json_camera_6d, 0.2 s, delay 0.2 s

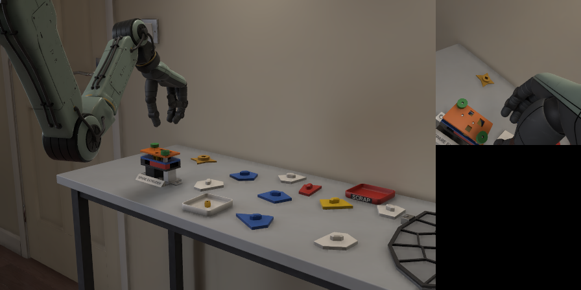R -142 -72 1584, 1 97 25, 67 -19 72, 38, tips 20 27 149, 30 84 150, 8 84 150, -14 49 80. Camera 499, -1 -97 -24
{"arm": {"position": [-0.142, -0.072, 1.584], "rotation": [-0.746, -0.153, 0.648, 0.665, -0.192, 0.721], "gripper": 0.038, "thumb": [0.020, 0.027, 0.149], "index": [0.030, 0.084, 0.150], "middle": [0.008, 0.084, 0.150], "ring": [-0.014, 0.049, 0.080]}}

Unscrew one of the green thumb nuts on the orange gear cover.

{"arm": {"position": [-0.142, -0.068, 1.586], "rotation": [-0.699, -0.166, 0.695, 0.715, -0.182, 0.675], "gripper": 0.036, "thumb": [0.020, 0.029, 0.148], "index": [0.031, 0.084, 0.150], "middle": [0.009, 0.084, 0.150], "ring": [-0.013, 0.049, 0.080]}}
